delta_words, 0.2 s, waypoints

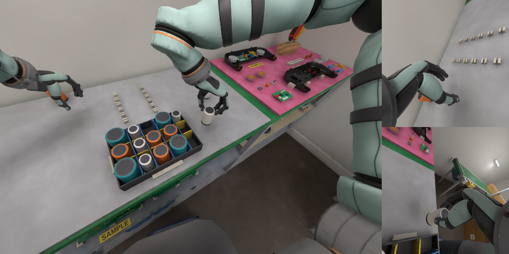R 78 264 273, 0 100 1, 100 0 -10, 25, tips 13 20 104, 18 55 105, 3 59 105. L -349 297 310, -1 100 -1, -3 -1 -100, 48, tips 13 -9 105, 18 -70 105, 4 -70 105. Base. Head -17 38. Camera 414, 6 79 60, 100 -8 0

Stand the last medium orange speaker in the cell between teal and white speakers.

R left 23 down 1 near 25 tipnear 1 cw 9 close 17t501518495i499491497m500492498 L left 44 down 1 away 28 ccw 3 open 4t500502500i500498500m500499500 B500500500
